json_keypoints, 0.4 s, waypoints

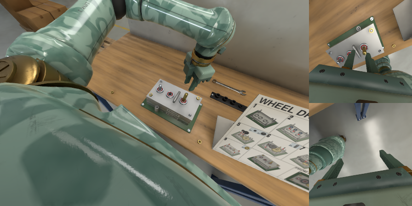R 120 -527 129, 0 -1 -100, 1 -100 1, 110. L 422 113 196, 0 1 -100, -55 -84 -1, 32. Base. Head 40 60. Camera 106 42 539, 38 32 -87, 64 -77 0
{"right": {"points": [120.3, -525.8, 249.3, 119.7, -461.8, 128.8, 120.6, -591.8, 129.8]}, "left": {"points": [422.2, 111.7, 315.5, 408.0, 91.1, 195.4, 436.3, 134.1, 195.7]}, "base": [0.0, 0.0, 0.000], "head": [0.699, 1.050]}

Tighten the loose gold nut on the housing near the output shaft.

{"right": {"points": [120.3, -525.7, 249.4, 119.8, -461.7, 128.9, 120.6, -591.7, 129.8]}, "left": {"points": [451.3, 69.1, 289.9, 457.9, 44.5, 169.8, 445.3, 94.5, 170.0]}}
